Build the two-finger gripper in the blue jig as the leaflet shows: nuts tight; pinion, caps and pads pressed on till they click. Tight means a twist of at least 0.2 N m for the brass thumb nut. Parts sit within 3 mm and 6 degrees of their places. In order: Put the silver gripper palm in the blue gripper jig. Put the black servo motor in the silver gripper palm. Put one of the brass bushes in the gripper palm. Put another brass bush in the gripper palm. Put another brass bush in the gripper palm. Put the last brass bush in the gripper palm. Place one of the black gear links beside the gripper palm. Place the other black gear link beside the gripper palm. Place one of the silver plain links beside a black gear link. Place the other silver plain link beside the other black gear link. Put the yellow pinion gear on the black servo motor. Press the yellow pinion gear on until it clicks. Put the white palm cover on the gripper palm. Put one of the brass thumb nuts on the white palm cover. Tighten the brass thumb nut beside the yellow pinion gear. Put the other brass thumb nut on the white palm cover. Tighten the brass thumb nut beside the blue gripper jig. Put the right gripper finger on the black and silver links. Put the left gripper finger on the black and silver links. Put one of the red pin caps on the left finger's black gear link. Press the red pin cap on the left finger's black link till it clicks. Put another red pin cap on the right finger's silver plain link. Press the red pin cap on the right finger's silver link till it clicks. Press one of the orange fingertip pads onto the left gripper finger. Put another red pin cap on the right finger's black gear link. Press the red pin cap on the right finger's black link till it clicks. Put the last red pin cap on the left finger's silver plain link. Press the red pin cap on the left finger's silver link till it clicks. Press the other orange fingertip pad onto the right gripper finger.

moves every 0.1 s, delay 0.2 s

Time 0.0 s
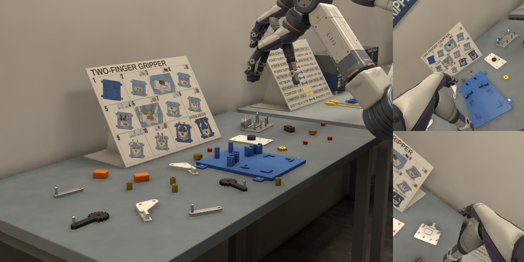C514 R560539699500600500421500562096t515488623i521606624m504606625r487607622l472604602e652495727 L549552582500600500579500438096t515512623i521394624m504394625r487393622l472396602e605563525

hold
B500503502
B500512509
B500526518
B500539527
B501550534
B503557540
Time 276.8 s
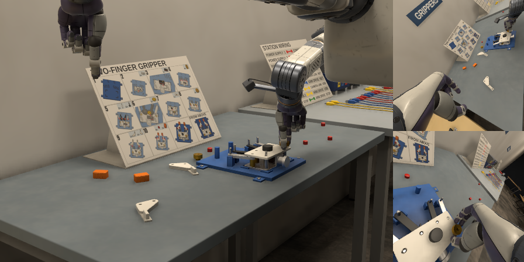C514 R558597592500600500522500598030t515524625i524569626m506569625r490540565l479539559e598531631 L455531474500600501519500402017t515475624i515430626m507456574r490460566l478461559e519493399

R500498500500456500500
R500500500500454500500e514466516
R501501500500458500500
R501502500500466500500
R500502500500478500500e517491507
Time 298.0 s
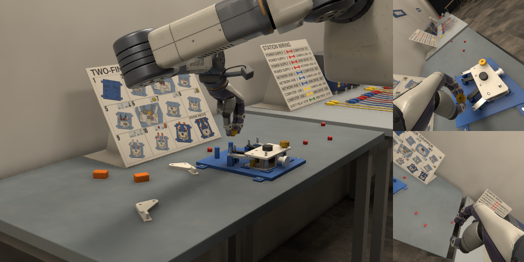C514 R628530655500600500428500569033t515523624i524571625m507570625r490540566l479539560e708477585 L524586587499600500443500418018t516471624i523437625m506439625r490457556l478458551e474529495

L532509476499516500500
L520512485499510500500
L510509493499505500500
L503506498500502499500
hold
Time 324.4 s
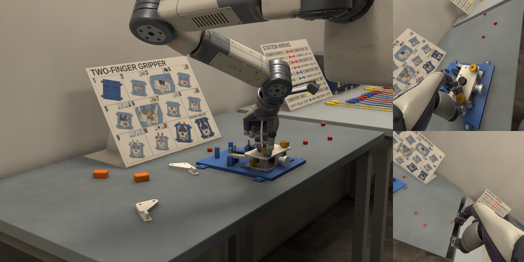C514 R628530655500600500428500569033t515523624i524571625m507570625r490540566l479539560e708477585 L543596573500600500523500403030t515476624i524431625m506431625r490461563l479461559e479509521

L501499500500453500500r500499501
L500499501500447501500
L500500500500444501500r500499501e533524529
L500500500499443501500e533502536
L500500501500443501500e531499532
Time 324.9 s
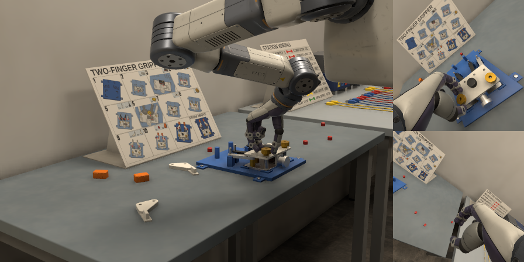C514 R628530655500600500428500569033t515523624i524571625m507570625r490540566l479539560e708477585 L543595573501600500581500441030t515476624i524431625m506431625r490460565l479461560e487523527

L500499502500442501500
L500500500500442500500e520514511
L500500499499443500500e515505510
L500500500499444500500e510500508
L500500501500444500500e506507501
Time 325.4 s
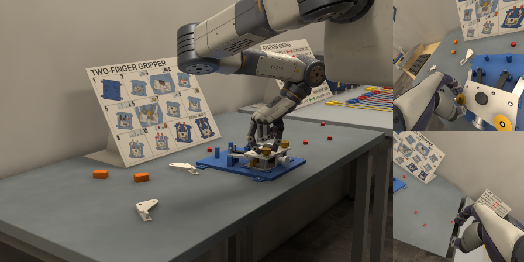C514 R628530655500600500428500569033t515523624i524571625m507570625r490540566l479539560e708477585 L543595573500600501595499532030t515476624i524431625m506431625r490460566l479461560e500529538

L500500500500443500500
L499500500500443500500
L499501499500444500500e491512486
L499501500500444500500e483492490
L500500500500443500500e476481489
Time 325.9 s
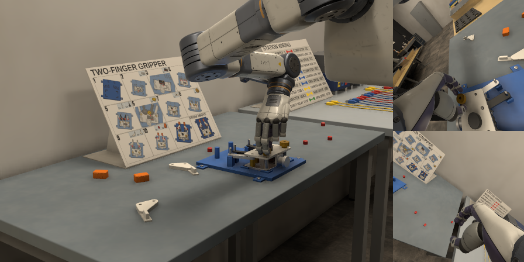C514 R628530655500600500428500569033t515523624i524571625m507570625r490540566l479539560e708477585 L543595573500600500530500596030t515476624i524431625m506431625r490460566l479461560e503533538

L500499501500443500500
L500500500501445499500
L499501499501448499500
L499502499501457500500
L500503499500467500500
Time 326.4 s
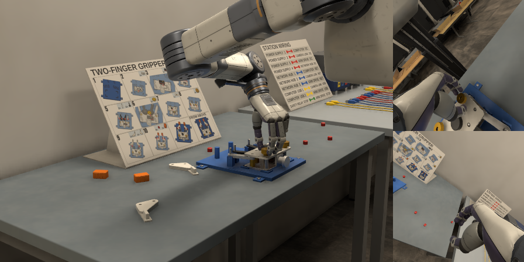C514 R628530655500600500428500569033t515523624i524571625m507570625r490540566l479539560e708477585 L543595573500600500441500581030t515476624i524431625m506431625r490460566l479461560e493531530

L501502500500480500500
L500501501500490499500
hold
hold
hold
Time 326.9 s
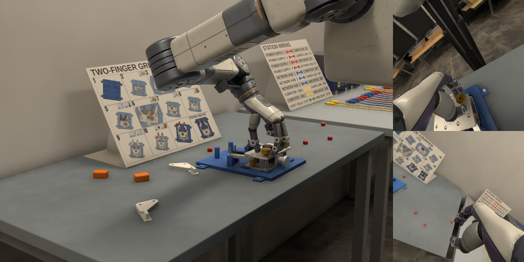C514 R628530655500600500428500569033t515523624i524571625m507570625r490540566l479539560e708477585 L543596573500600499413500550030t515476624i524431625m506431625r490460566l479461560e487534519

L500501499t500495500i500505500m500505500
hold
Lt500495500i500505500m500505500
Lt500498500i500505500m500505500
Lt500499500i500501500m500501500
Lt500495499i499502499m500502499
Lt501490497i499503498m500503498r500500497l500500498
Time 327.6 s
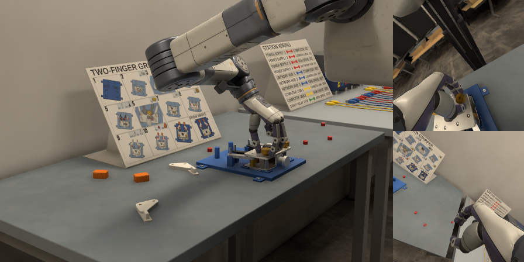C514 R628530655500600500428500569033t515523624i524571625m507570625r490540566l479539560e708477585 L543596573500600500413501550021t515472625i524437626m506437626r490460566l479461560e487534519

L500500500500502500500t501487496i499505498m500505497l501500497
L500500500500509500500t501489497m500505498r500500497
L500500500500519500500t501489497i499506499m500506498r500500497l501499497
L500500500500532500500r500500497
L500500500500543501500r500500497l500500498
L500500500500551501500r500500497l500500498
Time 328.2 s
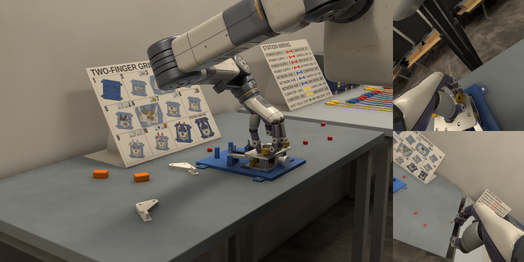C514 R628530655500600500428500569033t515523624i524571625m507570625r490540566l479539560e708477585 L543596573500600500419500559019t515470624i524436625m506436625r490460562l479461556e488534521

L500500500500556500500
L500500500500557500500t500489497m500505498r500499498l500499498e523491528
L500500500500558500500e521498520
L500500500500558500500e517504513
L500500500500558500500r499499499l500499499e513507507
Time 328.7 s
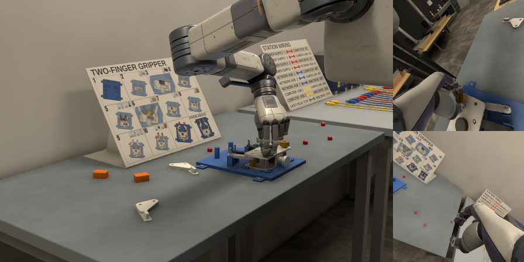C514 R628530655500600500428500569033t515523624i524571625m507570625r490540566l479539560e708477585 L543596573500600500489500599019t515471624i523437625m506437625r491460558l479460553e498529536

L500500500500558501500e507501505
L500500500500557501500e501497502
L500500500500558500500r500498499l500499499e495497498
L499500500500558500500e489501491
L500500500500557500500
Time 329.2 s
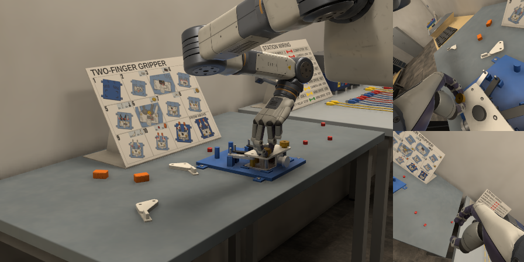C514 R628530655500600500428500569033t515523624i524571625m507570625r490540566l479539560e708477585 L543596573500600500569500572019t515471624i523437625m506437625r490458557l478459551e503530540

L500500500500557500500
L499500500500557500500
L499500500500558500500e478463492
L499500500500557500500e473466484
L500500500500557499500e467484468
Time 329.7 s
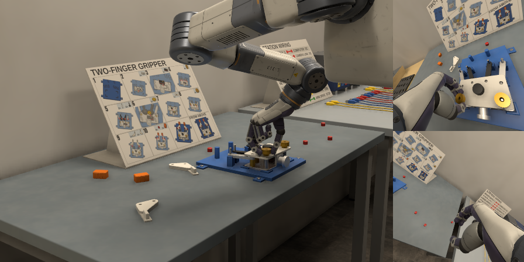C514 R628530655500600500428500569033t515523624i524571625m507570625r490540566l479539560e708477585 L543596573500600500599500484019t515471624i523437625m506437625r490457556l478458551e496521538

L500500500500558499500e462497453
L499500500500558499500e464490453
L499500500500558499500e469485455
L500501500500558500500e474487458
L500501500500558499500e482485468
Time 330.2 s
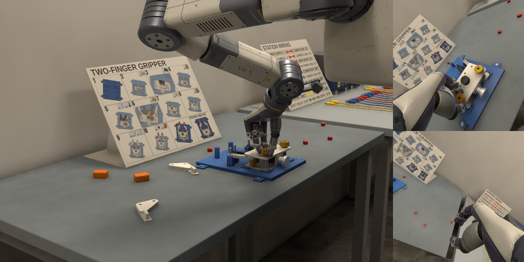C514 R628530655500600500428500569033t515523624i524571625m507570625r490540566l479539560e708477585 L543596573500600499535499406019t515471624i523437625m506437625r490457556l478458551e481512523

L500501500501558498500
L500500501501554498500
L500500501500550499500
L499500502499540499500
L499500502499529499500e532464536
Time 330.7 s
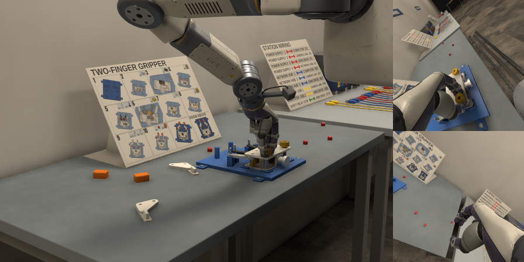C514 R628530655500600500428500569033t515523624i524571625m507570625r490540566l479539560e708477585 L543597573499600501443500418019t514470624i523437625m506437625r490457556l478458551e476497516

L499500501499515500500
L499500500500506500500
hold
hold
hold
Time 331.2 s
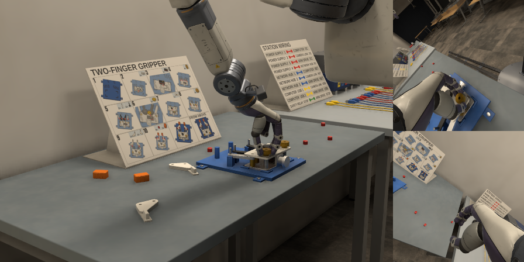C514 R628530655500600500428500569033t515523624i524571625m507570625r490540566l479539560e708477585 L543596573500600500414500450019t515470624i523437625m506437625r490457556l478458551e488481531

Lt500495499i500503499m500503499
Lt500499500i500499500m500500501
Lt500502500i500498500m500498500
Lt500504500i500496500m500496500
Li500496500
Lm500497500r500501501l500500501
L501500500i500498500r500502504l500502504
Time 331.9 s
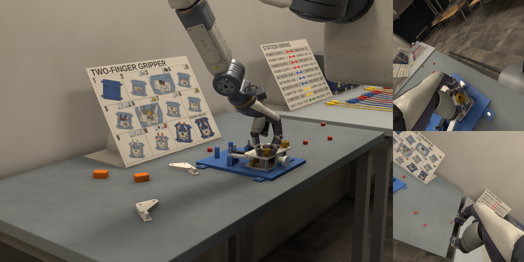C514 R628530655500600500428500569033t515523624i524571625m507570625r490540566l479539560e708477585 L543596573500600500414500449024t515473624i524434626m506434625r490457556l478458551e487481531

Lr500501503l501503504
Lm500499500r500501506l501501503
Ll500500502
L500499500500495500500l500500502
L500498500500486500500r500500502
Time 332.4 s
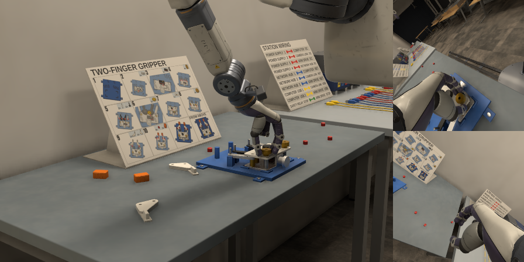C514 R628530655500600500428500569033t515523624i524571625m507570625r490540566l479539560e708477585 L543596573500600500414500449029t515475624i524430626m506431625r490459561l478460555e487481531

L501498501500473500500r500500502l500500502e470532466
L501498500500461499500r500500502
L500499497499451500500l500500502
L498499498500443500500r500501501l501500501
L498499500500439501500e502580472
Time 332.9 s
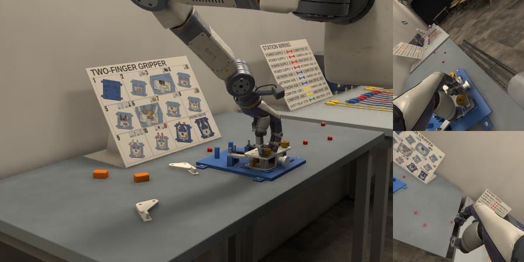C514 R628530655500600500428500569033t515523624i524571625m507570625r490540566l479539560e708478585 L544596573500600500440500420031t515476624i524430626m506431625r490459565l478460558e478492520

L499499501501437501500l501501501
L500499502501438501500
L501500501501438500500e533547528
L501500501500438500500e535524546
L501500501500438501500e536504557
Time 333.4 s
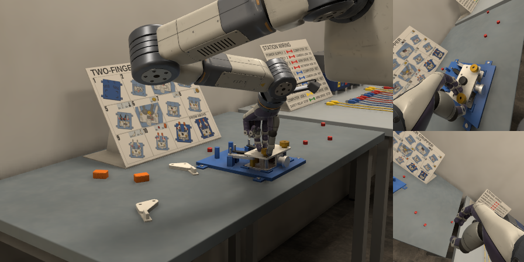C514 R628530655500600500428500569033t515523624i524571625m507570625r490540566l479539560e708477585 L543596573501600499534499406030t515475624i524430626m506431625r490460566l479461560e478529507

L501500502500439502500e536491558
L501499502500439502500e534487551
L500499502500439502500e531485543
L500499501500438501500e527488533
L500499501500438501500e521490524
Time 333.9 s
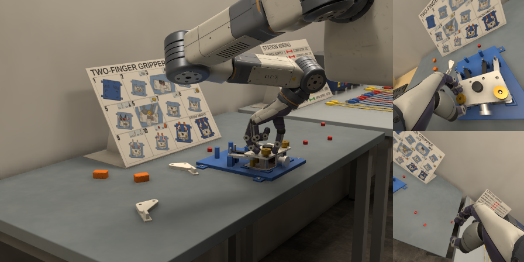C514 R628530655500600500428500569033t515523624i524571625m507570625r490540566l479539560e708477585 L543596573501600500595499470030t515475624i524430626m506431625r490460566l479461560e494532530

L501499501500438500500e515495515
L500500501499440500500e509501507
L500500501500443500500
L500502501500451500500
L500502500500463500500
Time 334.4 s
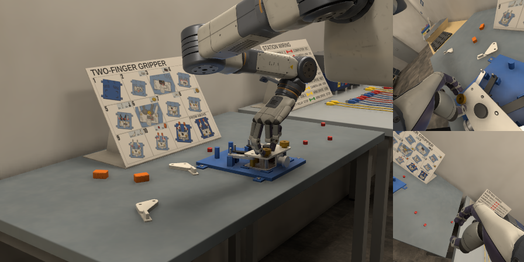C514 R628530655500600500428500569033t515523624i524571625m507570625r490540566l479539560e708477585 L543595573500600500576500565030t515475624i524430626m506431625r490460566l479461560e503529540

L500502500500477500500
L500501500500489500500
hold
hold
hold
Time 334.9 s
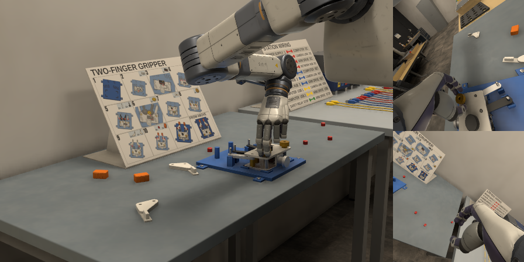C514 R628530655500600500428500569033t515523624i524571625m507570625r490540566l479539560e708477585 L543596573500600500529500596030t515475624i524430626m506431625r490460566l479461560e503534537

L499501500t500495500i500506500m500505500
hold
L500501500t500495500i500506500m500505500
Lt500501500i500506500m500505500
Lt500501500i500506500m500501500
Lt500495499i499502499m500502499
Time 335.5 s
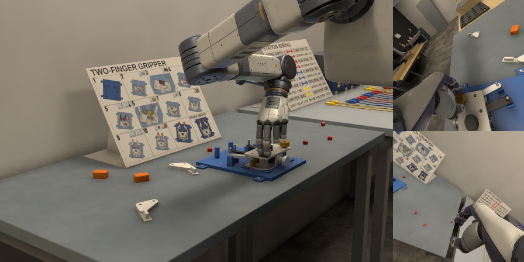C514 R628530655500600500428500569033t515523624i524571625m507570625r490540566l479539560e708477585 L543596573500600500530500596021t515472625i524437626m506435626r490460566l479461560e503534537

Lt501490497i499502498m500503498r500499498l500499498
L500500501500501500500t501488497i499503498m500504498r500500497l501500497
L500500500500509500500t501491498m500503499r500500497l501500497
L500500499500520500500r500500497l500500498
L500500500500533500500m500504499r500500497l500500498
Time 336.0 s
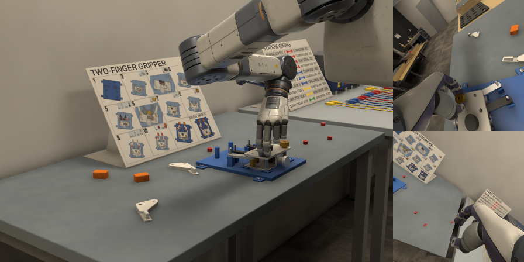C514 R628530655500600500428500569033t515523624i524571625m507570625r490540566l479539560e708477585 L543597573500600500531500595019t515471624i524437625m506436625r490460564l479461557e503534537

L500500500500544500500t499492498r500500497l500500498e501486508
L500500500500553500500t499491498r500500497l501499498e498491503
L499500500500558500500i499505499r500500497l500499498e493497496
L499500500500559500500t499490497m500504498r500499497l500499498e489501491
L500500500500559501500t500489497i499506498m500505498l500499498
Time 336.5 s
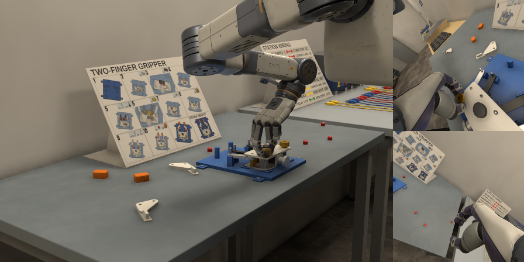C514 R628530655500600500428500569033t515523624i524571625m507570625r490540566l479539560e708477585 L543597573500600500583500556019t516471624i524437625m506437625r490460559l479460554e503530540

L500500500500560501500m500504498
L500500500500560500500r499499499l500499499
L499500500500560500500i499505499
L499500499500559500500e472463483
L499500499500559500500t499489497r500498499e466485465
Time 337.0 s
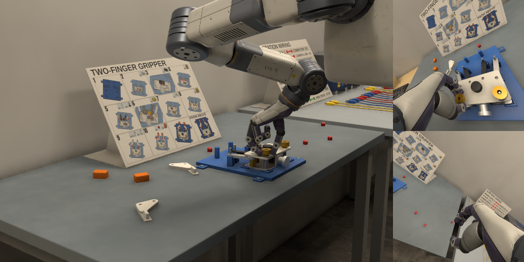C514 R628530655500600500428500569033t515523624i524571625m507570625r490540566l479539560e708477585 L543597573500600500596500470018t516471624i524438625m506437625r490459557l479459551e496521538

L499500500499560499500e460494451
L499500500500560499500e466487454
L499500500500560499500e470482456
L499501499500560500500e476488459
L499501500500559499500e484484472
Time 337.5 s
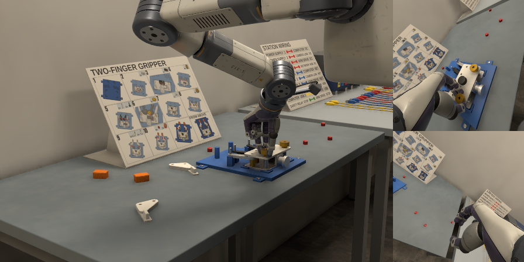C514 R628530655500600500428500569033t515523624i524571625m507570625r490540566l479539560e708477585 L543597573500600499517500401018t516471624i524437626m506437625r490457556l478458551e480510523

L499501500500557498500e497466499
L499500501500552498500
L499500502500541498500
L499500502500529499500
L499500502500516500500
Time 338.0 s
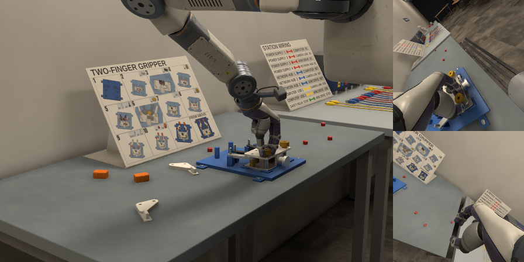C514 R628530655500600500428500569033t515523624i524571625m507570625r490540566l479539560e708477585 L543597572499600500430500428018t515470624i523437626m506436625r490457556l478458551e476496517

hold
hold
hold
hold
Lt500495499i500503499m500502499
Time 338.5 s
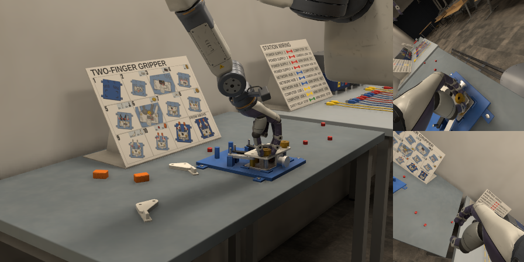C514 R628530655500600500428500569033t515523624i524571625m507570625r490540566l479539560e708477585 L543597573500600500417500444018t515470624i524437626m506436625r490457556l478458551e486482529

Lt500499500i500499500m500500501
Lt500502500i500498500m500498500
Lt500504500i499496500m500496500
Li500496500m500496500
Lm500498500
Li500497500m500499500r500501502l500501501
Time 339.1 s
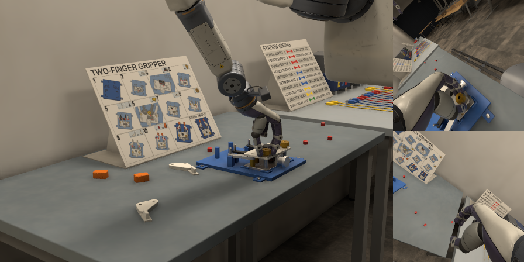C514 R628530655500600500428500569033t515523624i524571625m507570625r490540566l479539560e708477585 L543597573500600500418500443024t515473624i524435626m506434625r490457556l478458551e486482529

Lr500502506l500501503
Li500499500m500499500r500501504l501503504
Lr500503504l501502505
L500499500500495500500r500502504l500500503
L501498500500486499500l500500503
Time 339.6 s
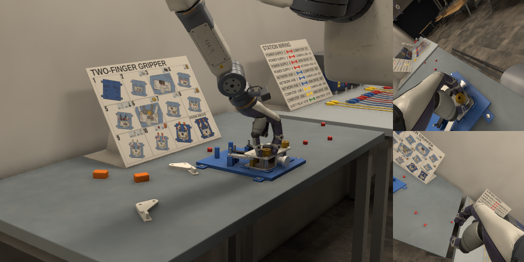C514 R628530655500600500428500569033t515523624i524571625m507570625r490540566l479539560e708477585 L543597573500600500418500443029t515475624i523430626m506431625r490459560l478459553e486482529

L502498499500474499500
L500498499500462500500r500500502l500500502
L499498499500451500500r500499501e474587440
L497498500500444501500r500499501
L499499501501440501500
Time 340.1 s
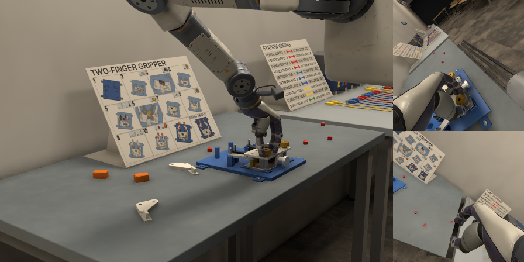C514 R628530655500600500428500569033t515523624i524571625m507570625r490540566l479539560e708477585 L544596573500600500433500426030t515476624i524430626m506431625r490461564l478461558e475498515

L500499502501439501500r500500501
L501500502501439500500l501500500
L501500501501440500500e533537534
L501500500500440501500e534515550
L501499501500440501500e534496560
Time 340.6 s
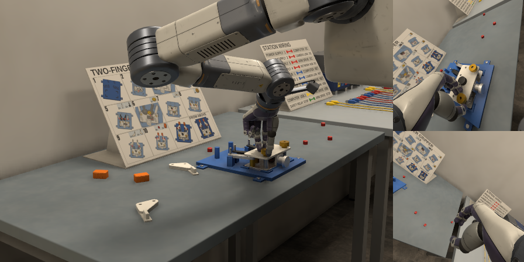C514 R628530655500600500428500569033t515523624i524571625m507570625r490540566l479539560e708477585 L543596573501600499529499404030t515475624i524430626m506431625r490460566l478461559e479532507

L501500502499440501500e535489558
L501500502499440501500e533486550
L501499501499440501500e531485542
L500499501500440501500e526486533
L500499501500440501500e520487525
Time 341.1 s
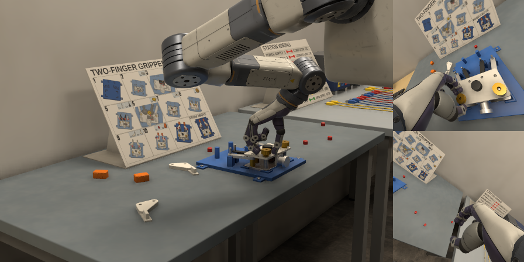C514 R628530655500600500428500569033t515523624i524571625m507570625r490540566l479539560e708477585 L543596573501600500593499463030t515475624i524430626m506431625r490460566l479461559e494533530

L501499501499440501500e515493516
L501499501499442500500e509501507
L501501501500445500500
L500502500500453500500
L500503500500464500500
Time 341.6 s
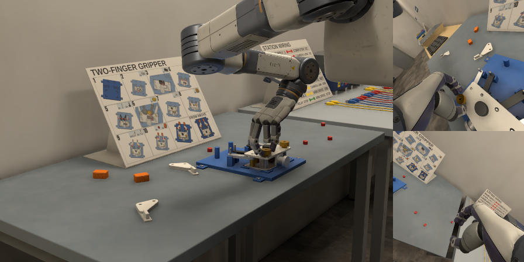C514 R628530655500600500428500569033t515523624i524571625m507570625r490540566l479539560e708477585 L543596573500600500576500565030t515475624i524430626m506431625r490460566l479461559e503529540

L500502500500477500500
L500501500500489500500
hold
hold
hold
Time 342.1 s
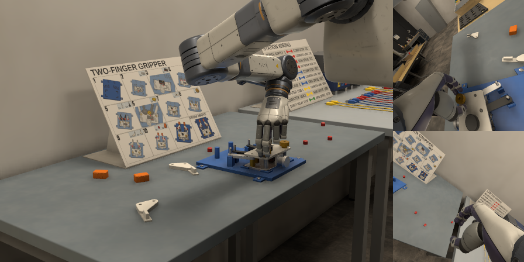C514 R628530655500600500428500569033t515523624i524571625m507570625r490540566l479539560e708477585 L543596573499600500530500595030t515475624i524430626m506431625r490460566l479461559e503535537

L500501500t500495500i500506500m500505500
hold
Li500507499m500505500
Lt500501500i500507500m500505500
Lt500499500i500501500m500501500
Lt500494499i499502499m500502499r500500499
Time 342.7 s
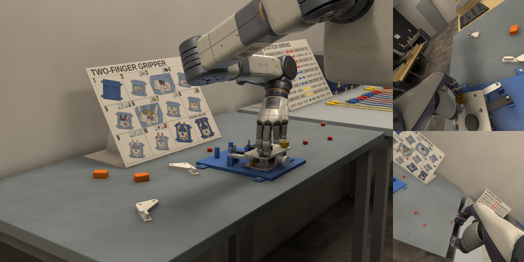C514 R628530655500600500428500569033t515523624i524571625m507570625r490540566l479539560e708477585 L543597573500600500530500595021t516472625i524436626m506435625r490460566l479461559e503535537

Lt500489497i499503498m500503498r500500497l500500498
L500501501500501500500t501487497i499505498m500504498
L500500500500509500500r500500497l501500497
L500500500500519500500i499507498m499506498r500500497
L500500500500533500500r500500497l501500498
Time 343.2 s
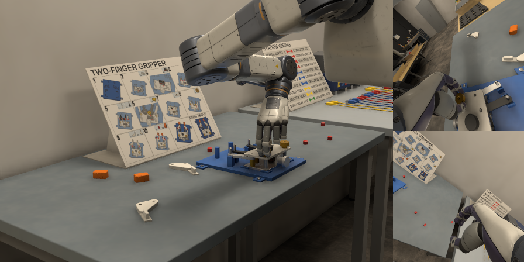C514 R628530655500600500428500569033t515523624i524571625m507570625r490540566l479539560e708477585 L543597573500600500531500595019t515471624i524437625m507436625r490460564l479461558e503535537

L500500500500544500500t500489497r500500497l500500498e500485508
L500500500500553500500e498491503
L500500500500558500500r500499497l500500498e494498496
L500500500500559500500e489501490
L500500500500559500500t499489497l500499498
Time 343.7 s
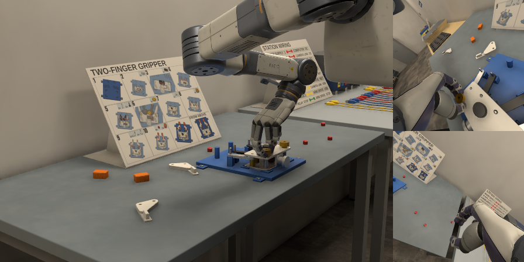C514 R628530655500600500428500569033t515523624i524571625m507570625r490540566l479539560e708477585 L543597573500600500577500563018t516471624i524438625m506437625r490460560l479460554e503530540

L500500500500559500500r499499499
L499500500500560501500
L499500500500560501500
L499500500500560500500r500499499l500499499e473465483
L500500500499559499500e464485464
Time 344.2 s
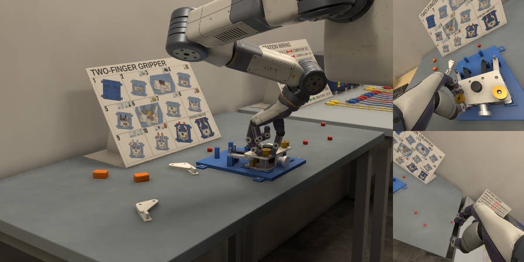C514 R628530655500600500428500569033t515523624i524571625m507570625r490540566l479539560e708477585 L543597573500600500592500461018t516471624i524438625m505438625r490459557l479459552e495521537

L499500500500559499500e461494452
L499500500500559499500e465486454
L500500499500560500500t495489497m501503499r500499499e471485456
L500500500500560500500e476487459
L500501500500559499500e484484472
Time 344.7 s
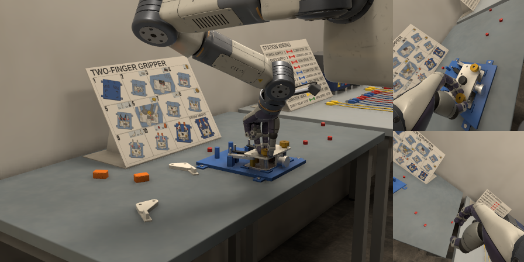C514 R628530655500600500428500569033t515523624i524571625m507570625r490540566l479539560e708477585 L543597573500600499517499402018t520470624i524437625m505438625r490458556l478459551e480510523

L500501500500557498500e497466500
L500500501500552498500t493490497m500505498
L500500502500541498500
L500500502500530499500
L499499502500516499500
